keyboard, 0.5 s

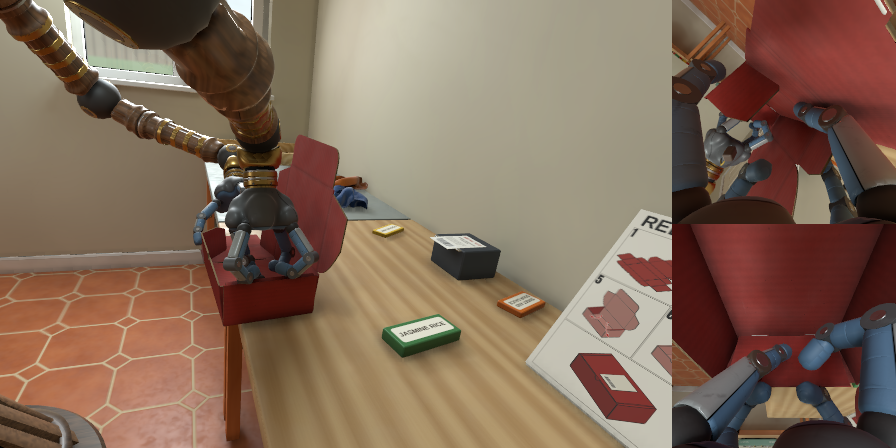R -90 335 602, 14 94 -30, 92 -24 -32, 11, tips 0 1 178, 34 0 132, 2 32 131, -34 -1 133. L -182 333 846, 32 50 -81, -17 87 47, 46, tips 0 31 186, 102 0 179, 0 -34 132, -83 0 179. Base. Camera 380, 3 31 95, 99 -10 0

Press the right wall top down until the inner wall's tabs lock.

R> d2 r25 s3 i28 j13 thumb 0 -3 1 middle -3 3 0 ring -2 5 -2 L> s1 z7
